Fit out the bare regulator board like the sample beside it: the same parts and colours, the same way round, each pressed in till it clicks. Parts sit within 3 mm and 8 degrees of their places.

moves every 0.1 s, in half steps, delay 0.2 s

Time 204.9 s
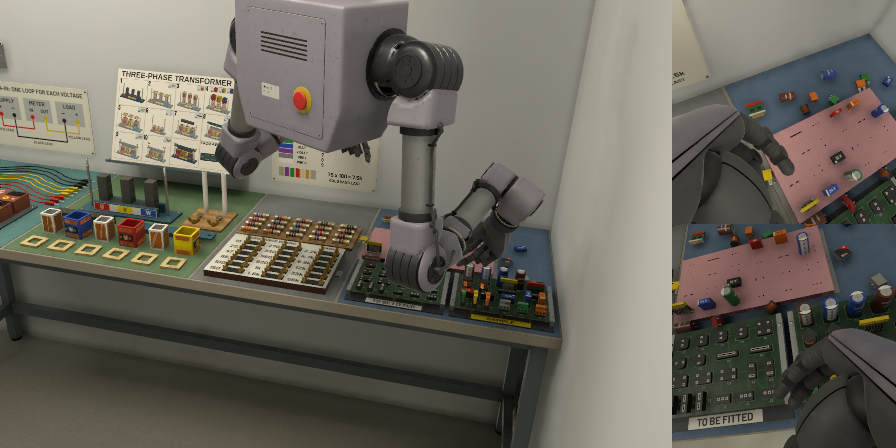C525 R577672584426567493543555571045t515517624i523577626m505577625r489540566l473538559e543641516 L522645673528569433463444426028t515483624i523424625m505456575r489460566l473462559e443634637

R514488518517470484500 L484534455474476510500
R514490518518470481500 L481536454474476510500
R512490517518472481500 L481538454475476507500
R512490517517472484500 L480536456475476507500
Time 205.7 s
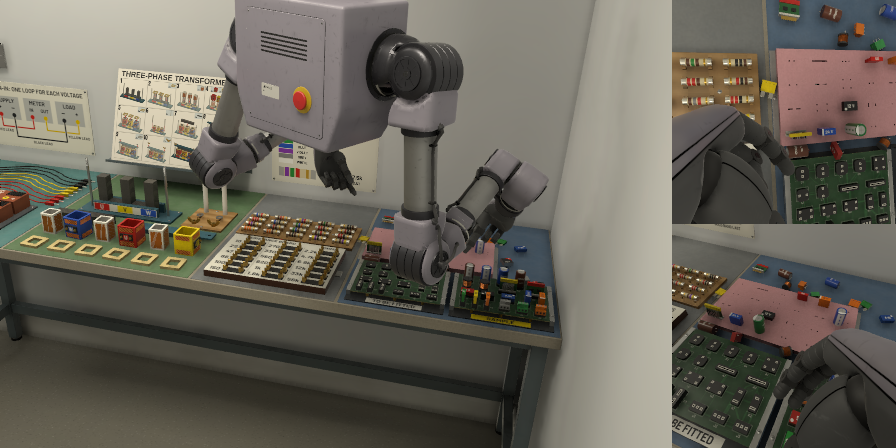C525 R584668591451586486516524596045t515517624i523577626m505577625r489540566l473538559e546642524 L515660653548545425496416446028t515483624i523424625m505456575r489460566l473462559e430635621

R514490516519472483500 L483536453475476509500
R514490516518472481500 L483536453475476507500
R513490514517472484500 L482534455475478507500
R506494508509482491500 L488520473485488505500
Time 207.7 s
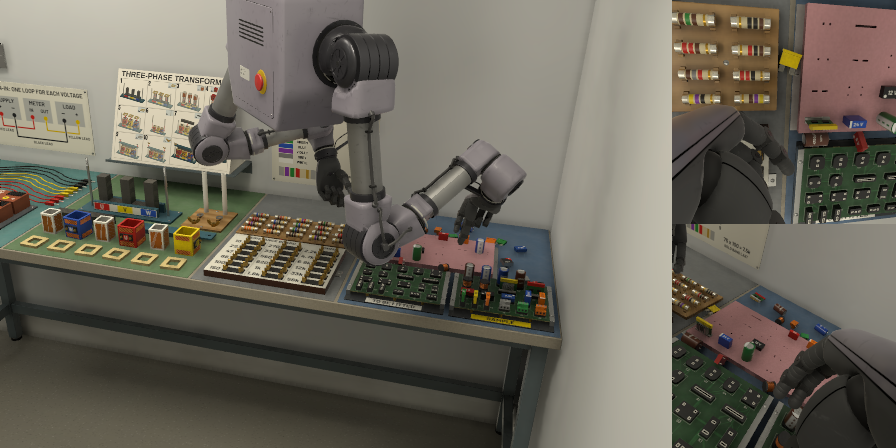C525 R580665598474596501516503599045t515517624i523577626m505577625r489540566l473538559e524642542 L516671661541528413508404473028t515483624i523424625m505456575r489460566l473462559e423633654

B509534456
B506523470
B502510487
hold
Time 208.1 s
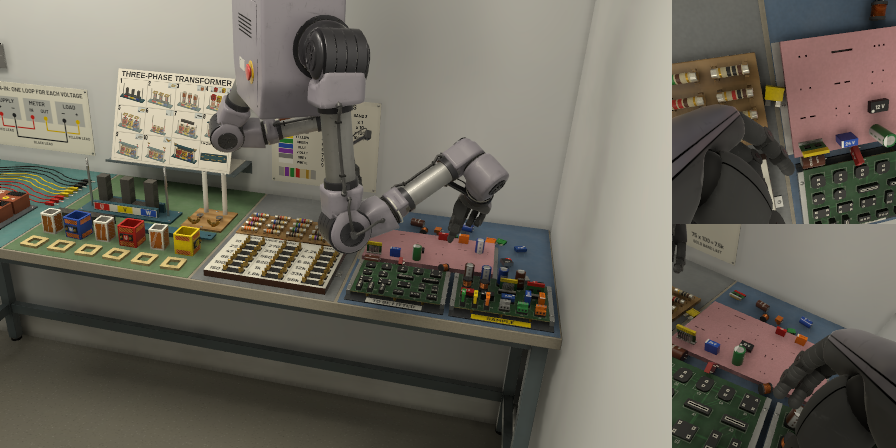C525 R577665600474597505529503596045t515517624i523577626m505577625r489540566l473538559e511642554 L522671672528528408504404472028t515483624i523424625m505456575r489460566l473462559e430633682

hold
hold
R501500502
hold
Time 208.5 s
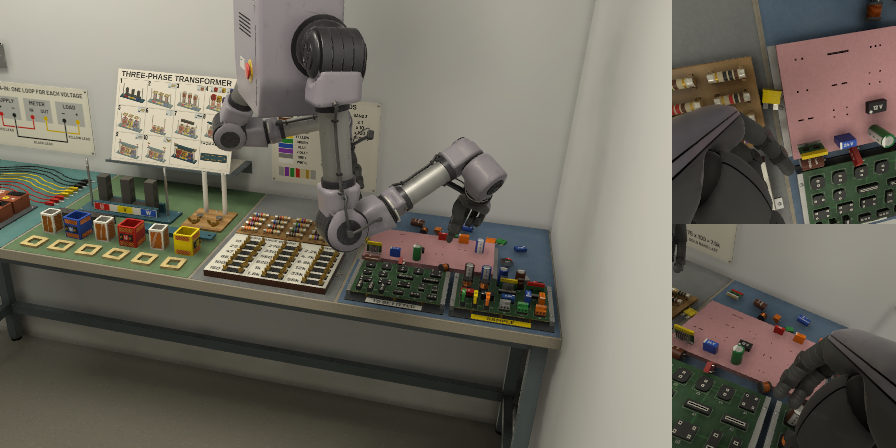C525 R576665600474597505531503595045t515517624i523577626m505577625r489540566l473538559e509642556 L524671673526528408504404472028t515483624i523424625m505456575r489460566l473462559e431633686

hold
L524510509507508490500t500497500i500502500
L549520517515518480500t500495500i500504500
L561524519520520476500
L558524518520520476500t500496500i500503500
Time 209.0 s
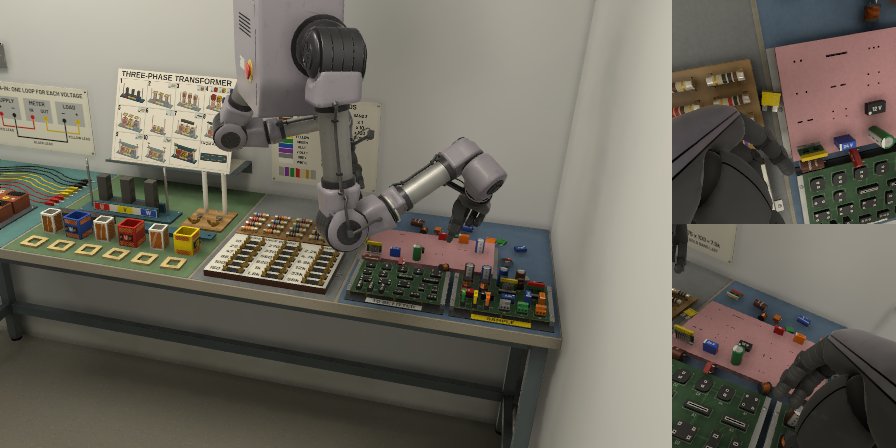C525 R576665600474597505531503595045t515517624i523577626m505577625r489540566l473538559e509642556 L525672674525529408501405470028t515483624i523424625m505456575r489460566l473462559e433634685

L557526519518520477500t501484497i499515497m500500497r500500498l500500498
L559526520518520477500t500499500i500501500m500500499r500500499l500500501
L559524520520520476500l500500501
L555524519521518478500t499508501m500500502r500500501l500500501
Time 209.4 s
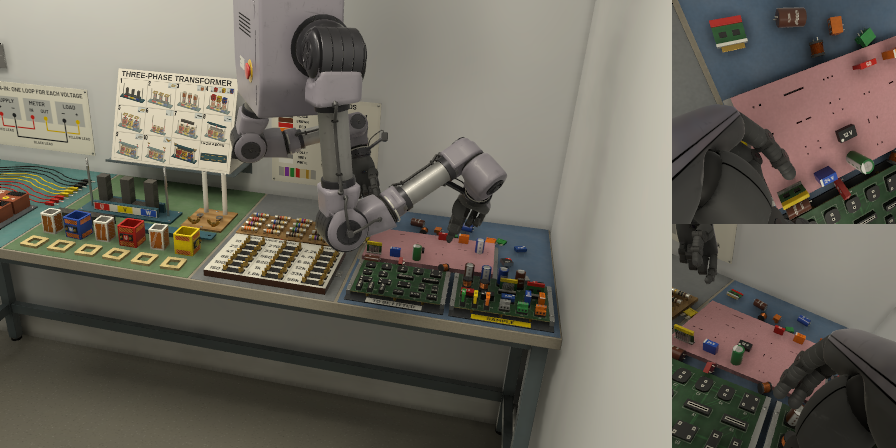C525 R576665600474597505531503595045t515517624i523577626m505577625r489540566l473538559e509642556 L538678678516537409478411460016t515475624i522432625m505456574r489460566l473462559e447639679

L555524519521518478500m500500501
L557524519520518476500
L558524518520520476500
L557526519518520477500
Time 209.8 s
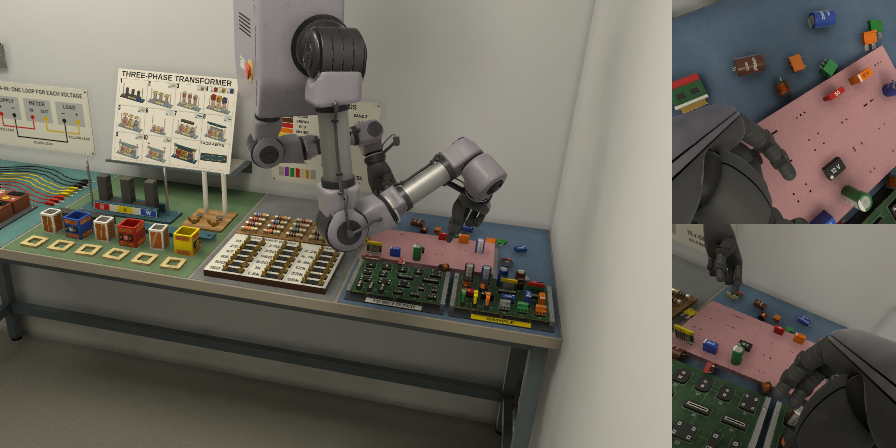C525 R576665600475597505531503595045t515517624i523577626m505577625r489540566l473538559e509642556 L550684682510548413457423453020t515478624i523429625m505456574r489460566l473462560e459641677

L557524519518518477500
L557524519520518476500
L557524519520520476500
L557524519520520476500
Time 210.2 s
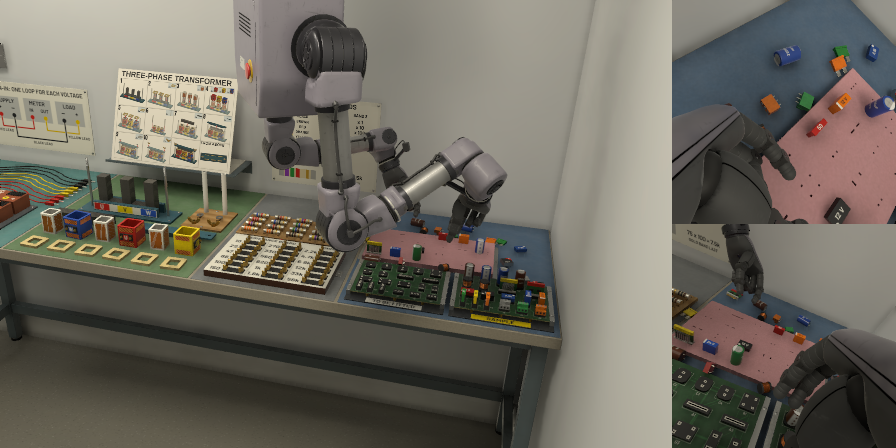C525 R576665600475597505531503595045t515517624i523577626m505577625r489540566l473538559e509642556 L562690686507557418437439452020t515478624i523429625m505456574r489460566l473462560e469642677

L557524519520520476500
L554524518518518477500
L554524518518518477500
L557526519520520476500
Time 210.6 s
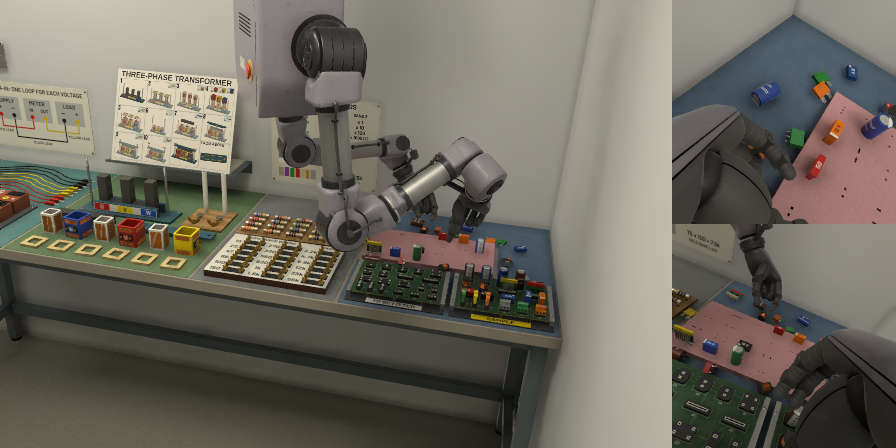C525 R576665600475597505531503595045t515517624i523577626m505577625r489540566l473538559e509642556 L575695690506567426420459456020t515478624i523429625m505456574r489460566l473462560e480641678

L557524519520520476500
L549522517519516478500
L532514512511510486500
hold
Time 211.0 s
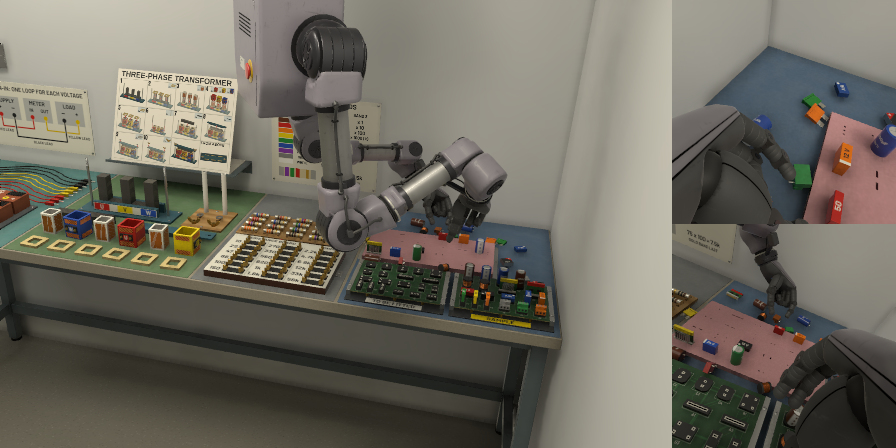C525 R576665600475597505531503595045t515517624i523577626m505577625r489540566l473538559e509642556 L587701694508575434409479465020t515478624i523429625m505456574r489460566l473462560e491638682

L498502501502500499500
L497500499
hold
hold
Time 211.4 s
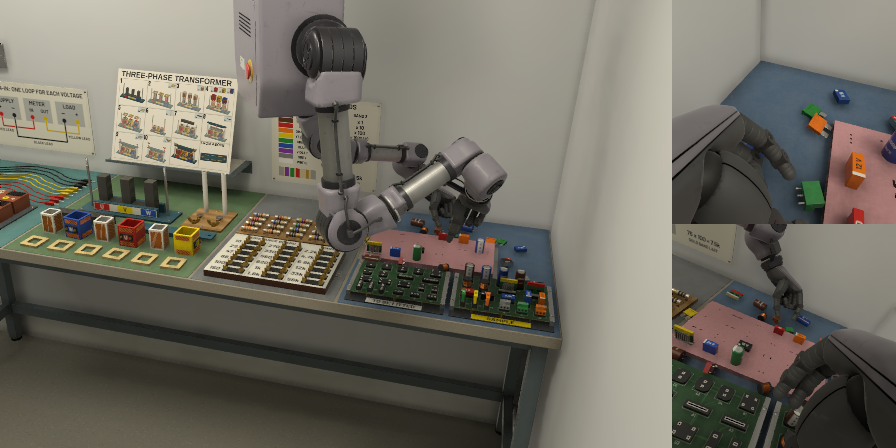C525 R576665600474597505531503595045t515517624i523577626m505577625r489540566l473538559e509642556 L591703696510578438406487468020t515478624i523429625m505456574r489460566l473462560e495636683

hold
L515512489500502500500
L528524479
L527526477
